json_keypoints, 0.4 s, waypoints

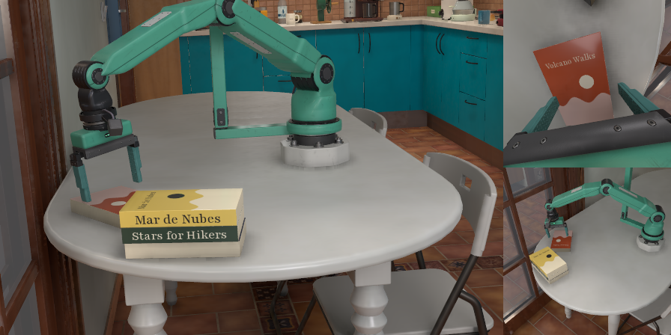R 367 -470 62, -7 8 -99, 62 -78 -11, 110. Camera 1761 -321 420, -97 9 -24, 10 99 -4
{"arm": {"points": [375.1, -480.6, 181.6, 327.2, -420.0, 69.3, 407.1, -521.0, 55.4]}}

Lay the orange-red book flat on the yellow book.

{"arm": {"points": [365.9, -471.7, 155.6, 318.2, -410.9, 43.3, 397.6, -512.3, 29.4]}}
